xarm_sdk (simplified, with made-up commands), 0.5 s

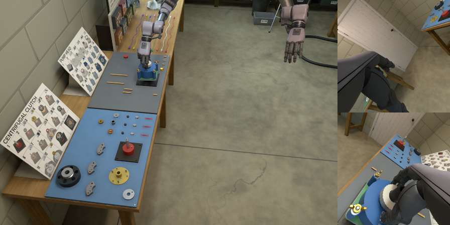R 429 -432 136, 1 -2 -100, 99 11 1, 65, tips 15 7 125, 24 86 125, 5 86 125, -11 40 66, -27 38 59. L 522 386 407, 26 20 -94, -95 24 -21, 96, tips 15 12 123, 26 -105 124, 5 -106 125, -16 -106 122, -40 -102 103. Base. Camera 1867 171 1213, -68 -21 -70, -30 95 0
right.set_servo_cartesian([429.1, -431.9, 136.2, 179.5, 1.0, 96.3])
right.set_gripper_position(571)
right.move_thumb(14.6, 6.9, 124.5)
right.move_index(24.1, 86.3, 125.5)
right.move_middle(5.0, 86.5, 125.5)
right.move_ring(-11.3, 40.0, 65.8)
right.move_little(-27.1, 37.7, 58.9)
left.set_servo_cartesian([522.3, 386.3, 407.3, -167.3, 14.6, -101.1])
left.set_gripper_position(850)
left.move_thumb(15.0, 12.0, 123.1)
left.move_index(25.9, -105.4, 124.4)
left.move_middle(5.0, -106.2, 125.3)
left.move_ring(-16.1, -106.3, 121.7)
left.move_little(-39.7, -102.0, 103.2)
base.move(0.0, 0.0, 0.0)

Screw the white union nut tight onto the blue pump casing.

right.set_servo_cartesian([429.5, -434.7, 137.4, 179.6, 0.5, 157.1])
right.set_gripper_position(568)
right.move_thumb(14.6, 7.0, 124.5)
right.move_index(24.2, 86.0, 125.5)
right.move_middle(5.0, 86.3, 125.5)
right.move_ring(-11.5, 40.0, 66.1)
right.move_little(-27.2, 37.3, 59.6)
left.set_servo_cartesian([522.3, 386.5, 407.3, -167.3, 14.7, -101.1])
base.move(0.1, 0.0, 0.0)
